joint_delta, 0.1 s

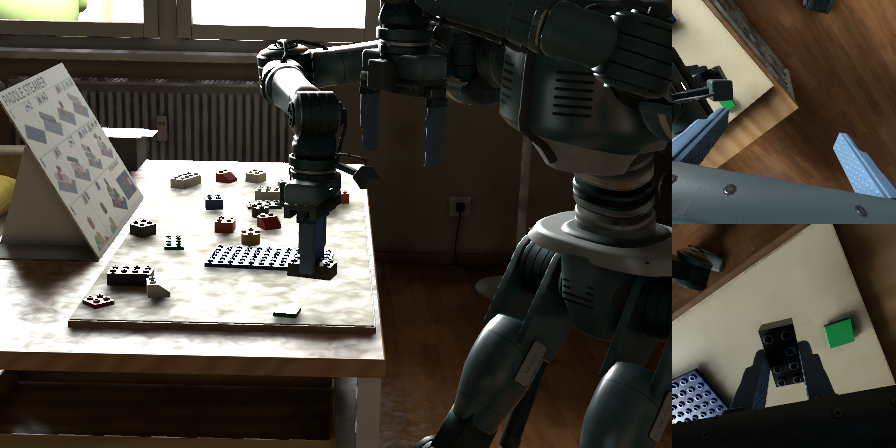R joints 82 30 -90 97 -98 87 -58, 463 -102 69, 0 0 -100, 82 57 0, 30. L joints 101 23 -81 93 -79 102 -107, 444 57 254, 0 0 -100, 0 100 0, 110. Torso joints 380. Base. Camera 1360 1111 520, -59 -77 -25, -79 61 2

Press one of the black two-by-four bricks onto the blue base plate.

R500508500508500499498471 B500500500
